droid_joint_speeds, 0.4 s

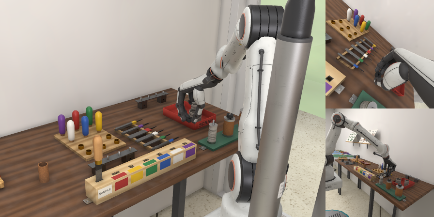R joints 42 16 107 31 48 -92, 562 -290 890, -1 1 -100, 99 15 -1, 19, tips 21 47 176, 34 87 178, 9 87 178, -14 60 80, -31 60 72. Torso joints 419. Base. Camera -352 689 1512, 68 -62 -40, -66 -75 4

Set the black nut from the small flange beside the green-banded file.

[-0.02, 0.20, 0.06, 0.31, -0.22, -0.24, 0.97, 0.000, 0.000, 0.000, 0.000, 0.000, 0.000, 0.000, 0.000, 0.000, 0.000, 0.000, 0.000, 0.000, 0.000, 0.000, 0.000, 0.000, 0.000, 0.000]
